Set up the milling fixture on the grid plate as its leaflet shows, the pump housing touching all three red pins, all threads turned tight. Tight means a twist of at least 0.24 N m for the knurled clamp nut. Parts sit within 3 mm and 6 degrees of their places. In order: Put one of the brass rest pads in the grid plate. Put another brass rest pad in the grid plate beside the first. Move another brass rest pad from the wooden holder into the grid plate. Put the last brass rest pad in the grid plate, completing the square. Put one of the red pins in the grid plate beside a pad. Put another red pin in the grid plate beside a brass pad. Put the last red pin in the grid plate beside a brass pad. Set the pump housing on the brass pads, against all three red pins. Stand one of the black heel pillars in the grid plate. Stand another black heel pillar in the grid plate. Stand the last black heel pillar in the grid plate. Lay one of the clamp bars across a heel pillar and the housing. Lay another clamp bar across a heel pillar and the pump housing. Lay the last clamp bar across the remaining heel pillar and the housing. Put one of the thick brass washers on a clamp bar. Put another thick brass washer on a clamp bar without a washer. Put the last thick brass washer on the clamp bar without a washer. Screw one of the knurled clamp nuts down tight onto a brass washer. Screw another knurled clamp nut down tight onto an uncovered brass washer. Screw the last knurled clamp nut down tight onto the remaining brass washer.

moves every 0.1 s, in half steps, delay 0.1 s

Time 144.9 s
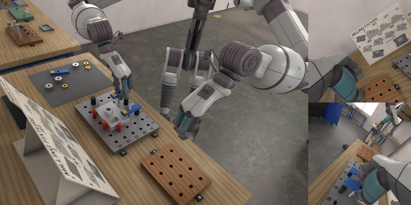C540 R482660455501600499565499424020t521538653i534578655m509580654e418620576 L542633380501600500574499568028t522466653i534418655m509418654e662609442

R500506500
R500508500t504519495
R500508500
hold
R500500500
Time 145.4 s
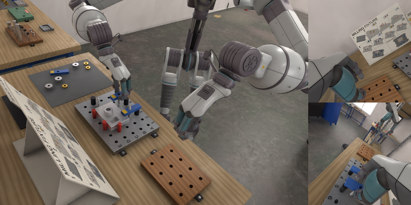C540 R481663455501600499564499423020t521538654i534578655m509579654e418621576 L542633380501600500574499568028t522466653i534418655m509418654e662609442

hold
hold
R500508500
R500516500
R500522500
R500522500
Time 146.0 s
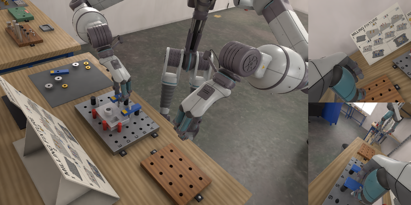C540 R481665455501600499564499423020t521538654i534578655m509579654e419622577 L542633380501600500574499568028t522466653i534418655m509418654e662609442

R501518502
R501512502t502515496i499492498m500494498
R500506500t501505499i499497499m500498499
Rt500499500i500501500m500501500
hold
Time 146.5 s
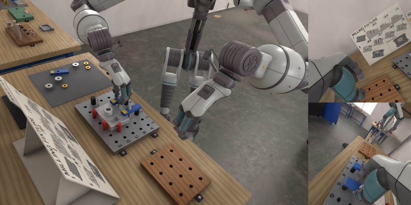C540 R481669455501600499564499423022t521537654i534579655m509580654e420623578 L542632380501600500574499568028t522466653i534418655m509418654e662609442

Ri500501500m500501500
Rt500499500i500501500m500501500
Rt500497500i500503500m500503500
Rt500493499i500506500m500506500
Ri500504500
Rt500497500
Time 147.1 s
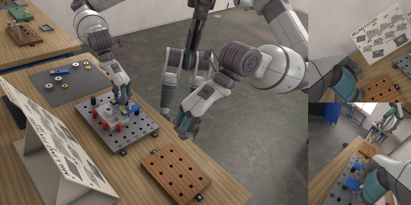C540 R481669455501600499564499423030t521533654i534583655m509584654e420623578 L542633380501600500574499568028t522466653i534418655m509418654e662609442

R500496500i500501500
R500474500500502500500
R494450505i500501500
R467442523500504500500
R439452543500506500500e513482567
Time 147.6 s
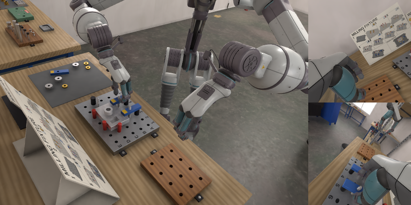C540 R481664455501600499564499423036t521530654i534586655m509587654e419621578 L542633380501600500574499568028t522466653i534418655m509418654e662609442

R421472558500508500500e531492592
R410492566502510499500e543496597
R405508566502510499500
R404514564501510502500
R406520563501510502500
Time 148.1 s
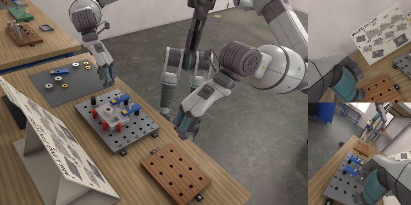C540 R460657470502600498558497418036t521530654i534586655m509587654e428619600 L542632380501600500574500568028t522466653i534418655m509418654e662609441

R405520566501510502500
R405518566503512501500
R405518566503512501500
R407520565501512502500
R407522565501512502500
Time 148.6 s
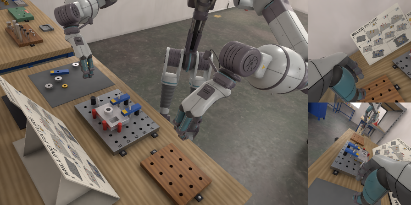C540 R436662488502600498549497413036t521530654i534586655m509587654e441618618 L542632380501600500574499568028t522466653i534418655m509418654e662609441

R407520565501510502500
R405518566501510502500
R407522565501510502500
R410526562503510501500
R420536554503508501500
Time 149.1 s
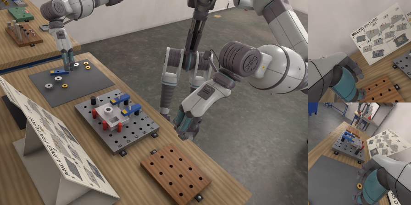C540 R411667505501600497541497409036t521530654i534586655m509587654e449617626 L542633380501600500574499568028t522466653i534418655m509418654e662609441

R435544545501508502500
R460548528501506502500
R482544513501504502500
R495526503
R500508500501502502500
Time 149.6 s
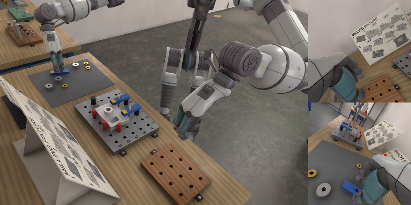C540 R397678516502600498535497406036t521530654i534586655m509587654e451619627 L542633380501600500573499568028t522466653i534418655m509418654e662609441

hold
hold
R502510499500498500500
R503520496
R501522497
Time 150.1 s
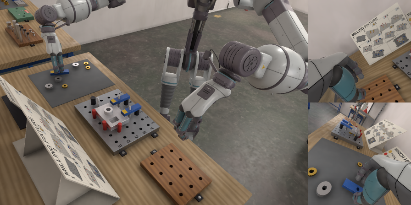C540 R397680516501600498535498406036t521530654i534586655m509587654e452620627 L542633380501600500574499568028t522466653i534418655m509418654e662609441

R500518500
R500512500
R500508500
Rm500500501
Rt500505500i500496500m500498501
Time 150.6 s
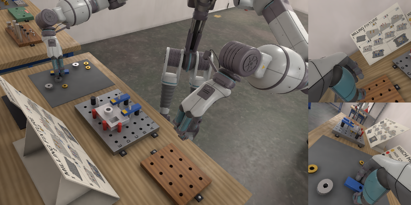C540 R397684515501600498535498406036t521530654i534586655m509587654e452621626 L542632380501600500574499568028t522466653i534418655m509418654e662609441

Rt500506500i500494500m500496501
Ri500494500m500495500
Rt500507500i500494500m500494500
Rt500508499i500499499m500494499
Rt500509499m500494500
